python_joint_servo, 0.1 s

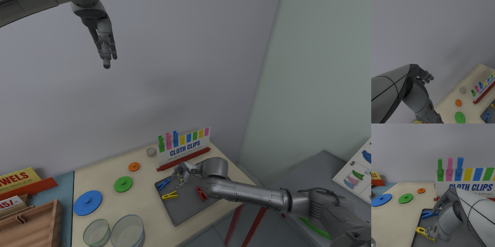R joints 22 49 -49 116 28 -41 78, 580 -131 113, -2 62 -79, 100 2 -1, 20, tips 15 26 134, 17 76 135, 7 47 80, -11 43 71. L joints 107 40 -58 91 76 -100 71, 676 20 638, 0 0 -100, -100 0 0, 104, tips 9 10 133, 25 -112 135, 7 -113 135, -11 -113 131. Torso joints 839. Base. Camera 140 -30 737, 79 -27 -56, -32 -95 0
right.servo_j([0.380, 0.860, -0.856, 2.032, 0.489, -0.716, 1.369])
right.gripper.move(0.020)
right.move_thumb(0.015, 0.026, 0.134)
right.move_index(0.017, 0.076, 0.135)
right.move_middle(0.007, 0.047, 0.080)
right.move_ring(-0.011, 0.043, 0.071)
left.servo_j([1.861, 0.698, -1.014, 1.583, 1.325, -1.750, 1.233])
left.gripper.move(0.104)
left.move_thumb(0.009, 0.010, 0.133)
left.move_index(0.025, -0.112, 0.135)
left.move_middle(0.007, -0.113, 0.135)
left.move_ring(-0.011, -0.113, 0.131)
torso.move(0.839)
base.move(0.000, 0.000, 0.000)

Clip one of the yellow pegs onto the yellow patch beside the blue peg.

right.servo_j([0.349, 0.799, -0.874, 1.977, 0.389, -0.747, 1.359])
right.move_thumb(0.015, 0.025, 0.134)
right.move_index(0.016, 0.076, 0.135)
